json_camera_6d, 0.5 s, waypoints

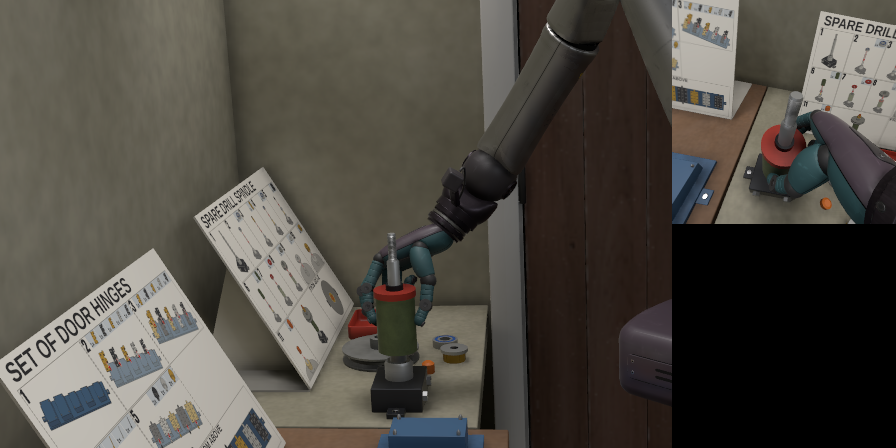R 83 126 1446, -9 97 -24, -94 -1 33, 49, tips 15 15 124, 24 79 126, 6 79 125, -10 40 66, -22 39 60. Base. Camera 559, -7 -98 -21
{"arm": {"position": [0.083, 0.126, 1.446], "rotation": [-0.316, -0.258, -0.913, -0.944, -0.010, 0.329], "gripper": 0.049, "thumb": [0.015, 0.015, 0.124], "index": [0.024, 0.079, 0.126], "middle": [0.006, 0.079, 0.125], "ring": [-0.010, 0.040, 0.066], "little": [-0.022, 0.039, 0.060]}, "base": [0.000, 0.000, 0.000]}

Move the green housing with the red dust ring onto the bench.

{"arm": {"position": [0.084, 0.125, 1.445], "rotation": [-0.316, -0.258, -0.913, -0.944, -0.009, 0.329], "gripper": 0.030, "thumb": [0.020, 0.062, 0.107], "index": [0.021, 0.052, 0.119], "middle": [0.005, 0.053, 0.117], "ring": [-0.010, 0.040, 0.061], "little": [-0.021, 0.039, 0.056]}, "base": [0.000, 0.000, 0.000]}
